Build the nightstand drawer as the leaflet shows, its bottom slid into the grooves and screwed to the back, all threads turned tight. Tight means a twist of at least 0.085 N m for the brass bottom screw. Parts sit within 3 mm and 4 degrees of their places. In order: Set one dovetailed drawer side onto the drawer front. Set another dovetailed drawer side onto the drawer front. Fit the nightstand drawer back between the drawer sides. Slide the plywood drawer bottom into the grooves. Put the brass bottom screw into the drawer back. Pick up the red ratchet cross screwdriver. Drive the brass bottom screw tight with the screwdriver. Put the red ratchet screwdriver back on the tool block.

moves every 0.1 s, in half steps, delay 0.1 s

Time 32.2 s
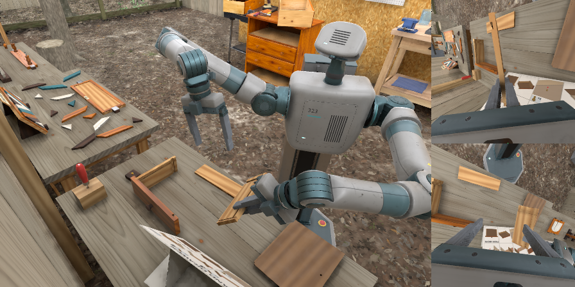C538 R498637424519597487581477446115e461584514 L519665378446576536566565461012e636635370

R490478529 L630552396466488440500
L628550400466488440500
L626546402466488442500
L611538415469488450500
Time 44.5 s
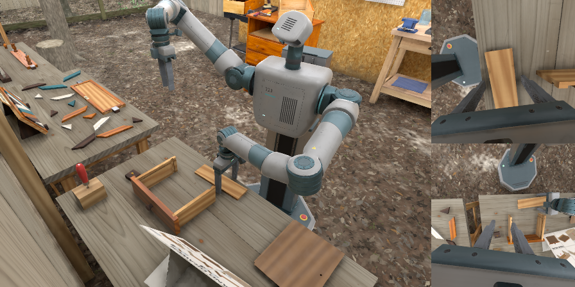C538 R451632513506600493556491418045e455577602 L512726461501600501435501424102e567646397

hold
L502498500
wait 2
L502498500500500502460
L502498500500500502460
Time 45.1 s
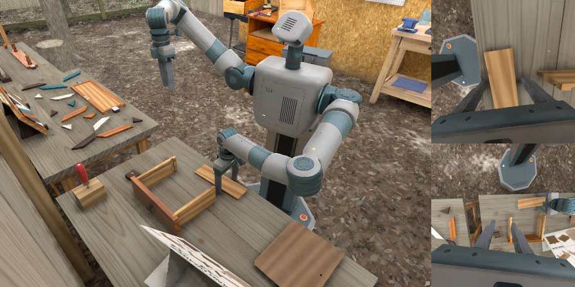C538 R451632513506600493556491418045e455577602 L512727461501600501435501424102e567646397

L504498502500500500460
L504498502500500500490
L502498502500500500490
L502498500498500500490
hold
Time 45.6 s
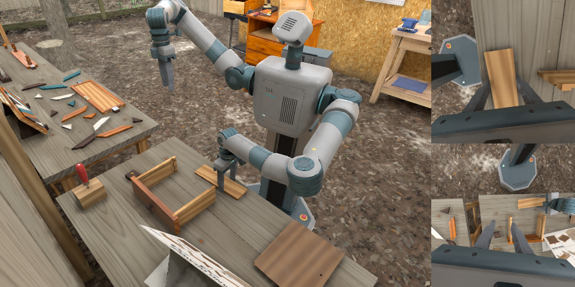C538 R451632513506600493556491418045e455577602 L513727461500600501435501424071e567647397

hold
L502500500500500500500
hold
hold
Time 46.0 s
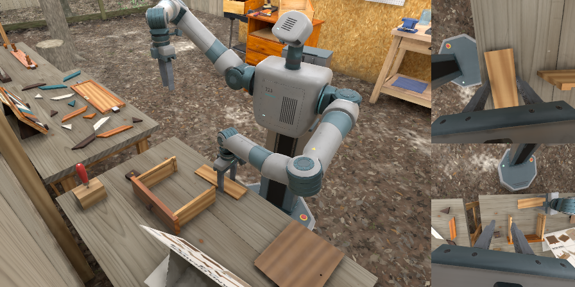C538 R451632513506600493556491418045e455577602 L512727461500600501435501424071e567646397

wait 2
R510498493494500496500 L504482500
R517500485487500491500 L502462500
R528502470475498483500 L502426500
R538504460465498476500 L502396502
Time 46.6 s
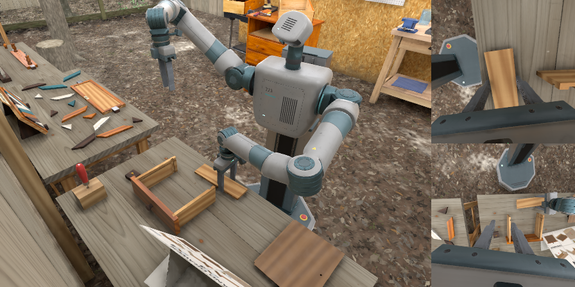C538 R452633512508599490556487418045e454579603 L513725461500600501435501424071e567645397

R545504449456498469500 L500372502500496500500
R547504445452498465500 L498362506502488500500
R549502443450498463500 L492360508504468502500
R551502441448498465500 L487360513506450504500
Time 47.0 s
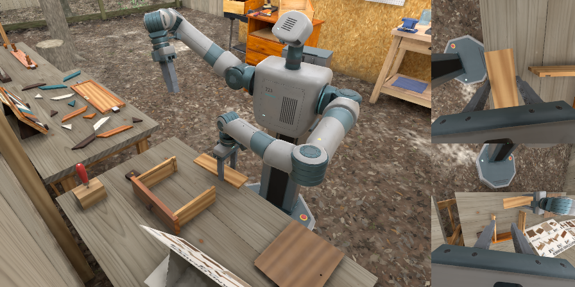C538 R459634503526590465551457426045e446598609 L512703462500600501438501421071e568629397

R551498441448498465500 L479360515508432504500
R551498443448498465500 L475358520510422503500e503406518
R549496445450498463500 L473360520512414503500
R547496447448500463500 L471360522512412501500
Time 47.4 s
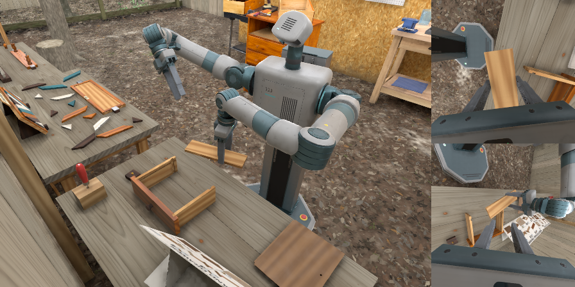C538 R466634494541572444542431441045e440617611 L509682463497600505467503406071e568618398

R547496447448500463500 L471360522514412501500
R547496447448500465500 L473360522514414499500
R549496445454498469500 L473364520514416499500
R551498441460498474500 L477372519514422499500
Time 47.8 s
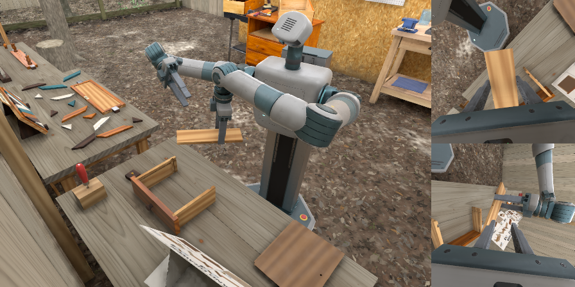C538 R475634484555538425522407469045e437654606 L503656467493599510524512404071e570598404

R554502435473500482500 L483398515512438499500
R554508433483500489500 L489426511510456499500
R550512437492500494500e477498453 L494458506506474500500
R546512439e472512442 L498480502
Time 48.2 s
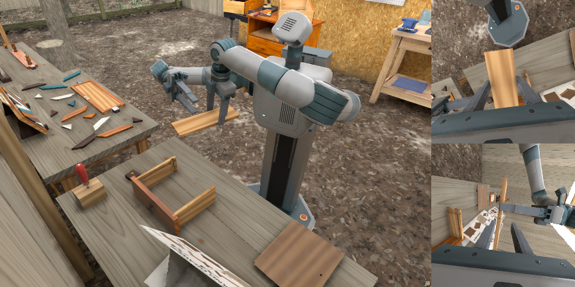C538 R482634474559521422512402484045e436659602 L500640470490599513554517418071e572590408

R539510450e476522437
R532508460
R521504477 L502496502500500502500
R513502489 L504496502
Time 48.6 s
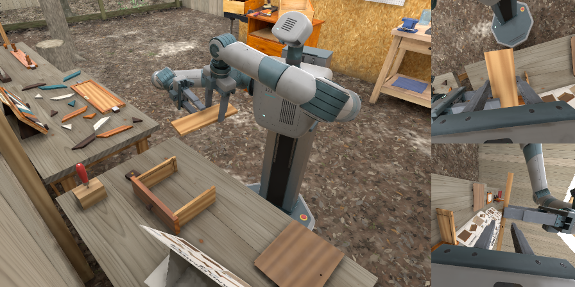C538 R489636465559518421511402485045e432661592 L499638470489598514559518421071e572588409

hold
hold
hold
R502500500500502500460
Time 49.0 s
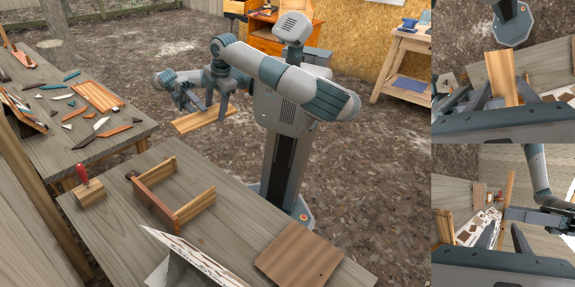C538 R490637464559519421511402485045e431661590 L499638470489598514559518421071e572588408

R502498500500502500460
R504498502500500500469
hold
hold
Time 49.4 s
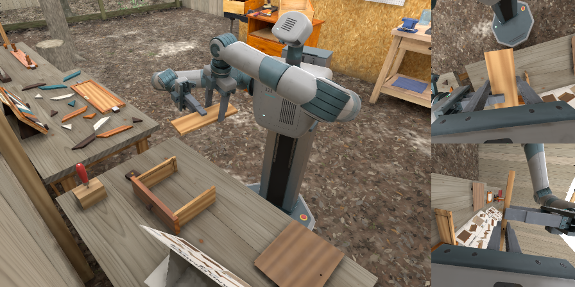C538 R490637464558518421511402485012e431661591 L499638470488598515559519421071e572588408

hold
L502500500498500500526
hold
hold
hold
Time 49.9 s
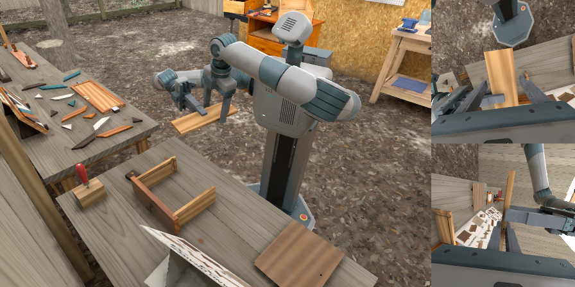C538 R490637464559519421511402485012e431661590 L499638470488598514559518421097e572588409

L506494500
L508482500
L514466497
R504498500 L534448500
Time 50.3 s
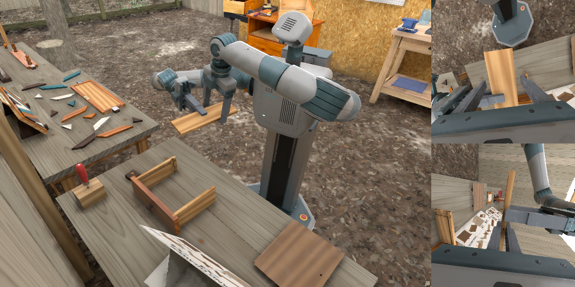C538 R490637464559519421511402485012e431661590 L499637470489598514559518421097e572588409

R502502500502502500500 L560438502500500498500
R500510498514504499500 L595444510498500498500
R496524496528506496500 L621456519
R492542494548512493500 L638470526498500498500
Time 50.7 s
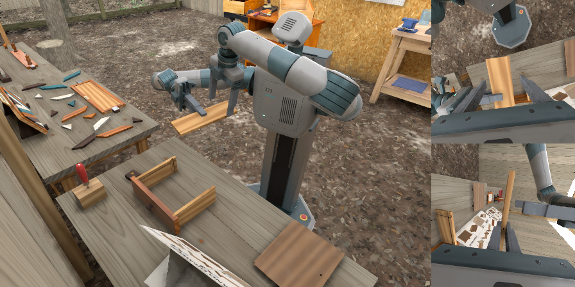C538 R490638464558520421511402483012e431661590 L507628470489598514559517421097e578582408

R486560493564516492500 L644476527498500496500
R482570493574524492500 L642480528498500494500
R478576495578528491500 L632482526498500494500
R478576495578534493500 L607484520498500496500
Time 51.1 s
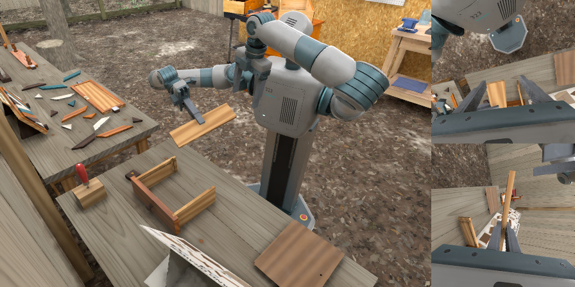C538 R487648462552546428502415447012e427655580 L533624475490599511559515421097e595575405

R478576497576538495500 L579488515
R476574497574542500500 L545494509
R476572499572546504500
R474570500570550506500
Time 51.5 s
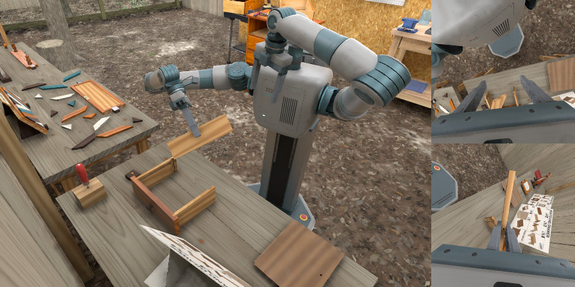C538 R483662462540574445485447417012e423652563 L545622477491599510560514421097e601573404

R476570499569554510500 L504498500
R476568501565556512500
R476566501561558516500
R474564502557558521500e508466399
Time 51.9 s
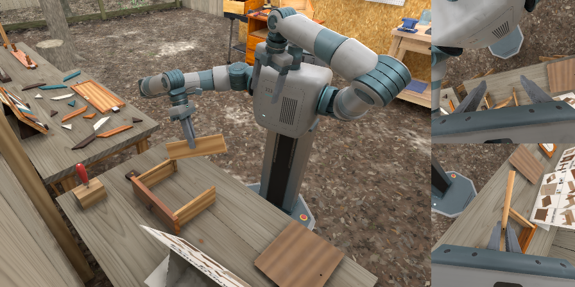C538 R478674461522593470459481411012e423649544 L545622477491599511560514421097e601573404

R476566501551556523500e509448413
R476568501541548524500e510446431
R480568499531538518500e507462453
R486558499519524511500e503474478
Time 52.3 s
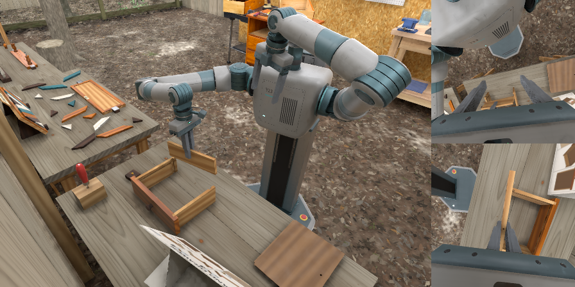C538 R474685461506600492436498423012e424643533 L545622477491599511560514421097e601573405

R492544498508512506500
R498524500
hold
hold
